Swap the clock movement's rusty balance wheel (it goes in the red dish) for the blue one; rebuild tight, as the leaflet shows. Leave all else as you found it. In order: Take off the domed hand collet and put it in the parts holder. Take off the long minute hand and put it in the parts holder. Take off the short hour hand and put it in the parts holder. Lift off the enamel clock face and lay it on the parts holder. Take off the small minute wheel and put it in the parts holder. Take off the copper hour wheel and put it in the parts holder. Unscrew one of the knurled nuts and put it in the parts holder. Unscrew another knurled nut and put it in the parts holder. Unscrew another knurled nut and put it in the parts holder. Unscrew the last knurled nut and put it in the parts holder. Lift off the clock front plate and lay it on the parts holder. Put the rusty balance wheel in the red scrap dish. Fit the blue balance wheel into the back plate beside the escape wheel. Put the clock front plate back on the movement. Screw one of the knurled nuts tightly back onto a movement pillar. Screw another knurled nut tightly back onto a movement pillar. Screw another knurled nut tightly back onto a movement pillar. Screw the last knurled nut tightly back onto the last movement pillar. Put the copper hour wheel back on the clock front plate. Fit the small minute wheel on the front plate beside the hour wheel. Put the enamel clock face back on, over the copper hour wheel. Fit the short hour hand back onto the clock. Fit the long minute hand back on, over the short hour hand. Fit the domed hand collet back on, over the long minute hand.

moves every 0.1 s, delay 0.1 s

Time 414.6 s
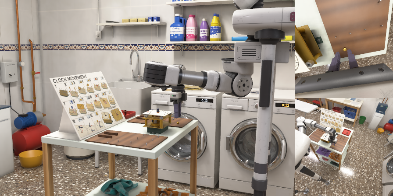C509 R541594666501600500540500592024e509530582

hold
R500501500
hold
hold
hold
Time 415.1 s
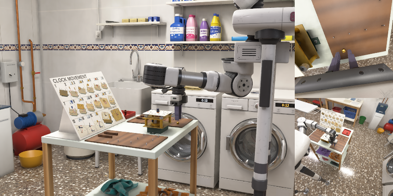C509 R541595666501600501540499592024e509531582

R500503500
R500507500
R500511500
R500513500
R500510500
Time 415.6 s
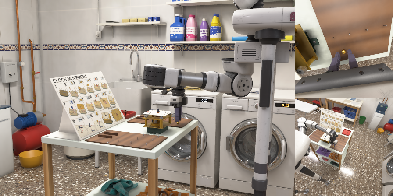C509 R541599667501600501540499592024e509533582

R500506500
hold
R500501500
hold
